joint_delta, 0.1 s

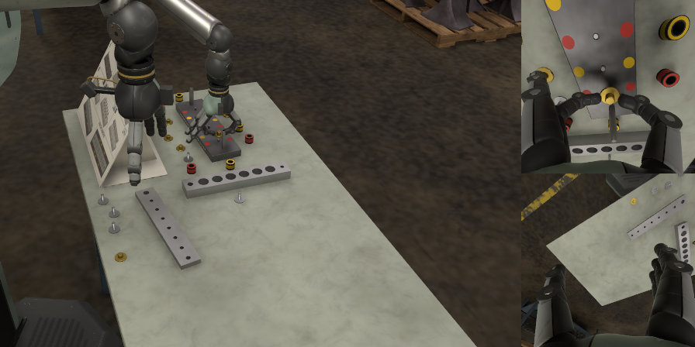R joints -36 138 48 111 -76 35 59, 487 -274 417, 0 0 -100, 0 100 0, 126, tips 0 -75 145, 23 74 147, 0 74 147, -23 74 147. L joints 80 43 -108 73 -63 0 -47, 574 353 47, 0 0 -100, 98 21 0, 22, tips 0 23 129, 23 -91 139, 0 -17 131, -23 -91 139. Torso joints 879. Base. Camera 682 -1103 1008, 2 80 -60, 100 2 6

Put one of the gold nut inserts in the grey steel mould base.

L498500500500501499501485t500497499i500499499m500506497r500499499 B500500500
